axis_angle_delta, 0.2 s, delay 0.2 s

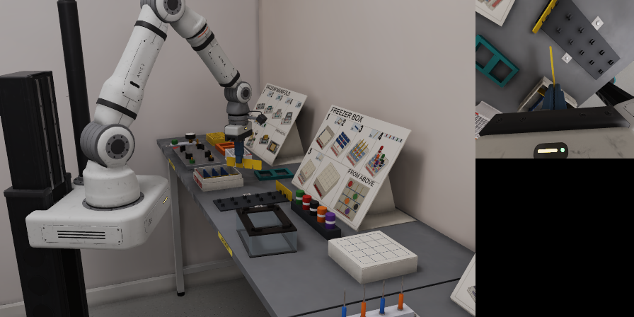R 370 334 957, 0 -1 -100, -34 -94 1, 1. Base. Camera 554 -1178 1410, -12 95 -28, 99 12 -3

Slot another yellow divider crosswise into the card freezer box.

position: -6.4 3.9 -0.8; rotation: 0.02 0.01 1.00 28.0; gripper: 0.0
base: 0.0 0.0 0.0
